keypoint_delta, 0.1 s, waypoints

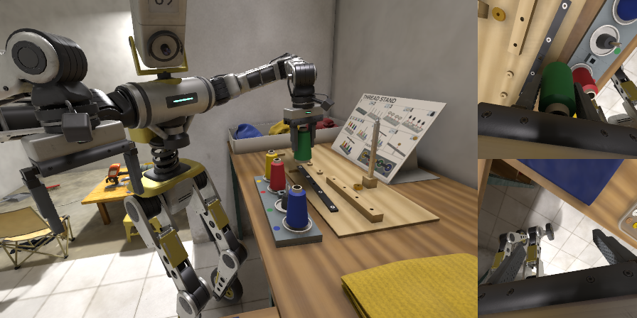R -233 170 304, 0 100 0, -61 0 -79, 110. L 183 229 679, 0 100 0, -94 0 -35, 50. Base. Camera 1208, -3 35 93, 100 9 0

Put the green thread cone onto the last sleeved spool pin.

R500501500 L463494438509500501488501500 B500500500
